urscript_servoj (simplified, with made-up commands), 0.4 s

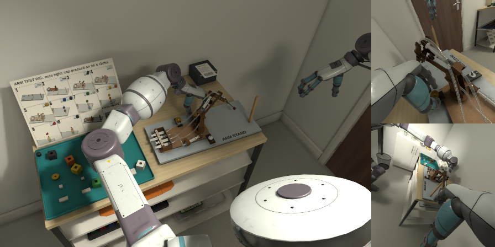R joints -22 127 52 65 149 -82 -83, 805 -449 222, 0 1 -100, 9 100 1, 119, tips 21 -14 152, 30 130 154, 6 130 155. L joints 121 31 -83 67 116 -69 -39, 874 67 64, -18 -5 -98, -28 96 1, 24, tips 24 -33 153, 34 -78 153, 8 -77 152. Torso joints 292. Base. Camera -36 240 1015, 66 -9 -75, -10 -99 4
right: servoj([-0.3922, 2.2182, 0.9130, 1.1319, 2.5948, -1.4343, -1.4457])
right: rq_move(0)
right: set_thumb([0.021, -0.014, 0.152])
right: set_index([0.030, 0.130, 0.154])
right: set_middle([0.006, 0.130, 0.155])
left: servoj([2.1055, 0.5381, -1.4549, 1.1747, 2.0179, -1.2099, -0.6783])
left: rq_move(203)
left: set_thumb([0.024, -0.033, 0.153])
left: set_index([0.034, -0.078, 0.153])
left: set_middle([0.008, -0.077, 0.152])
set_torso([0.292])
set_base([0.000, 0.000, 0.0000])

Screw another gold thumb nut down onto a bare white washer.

right: servoj([-0.3906, 2.2178, 0.9130, 1.1319, 2.5943, -1.4353, -1.4454])
left: servoj([2.1554, 0.6435, -1.5541, 1.3819, 1.8585, -0.9523, -0.2055])
left: rq_move(236)
left: set_thumb([0.024, -0.038, 0.152])
left: set_index([0.034, -0.077, 0.153])
left: set_middle([0.008, -0.076, 0.152])
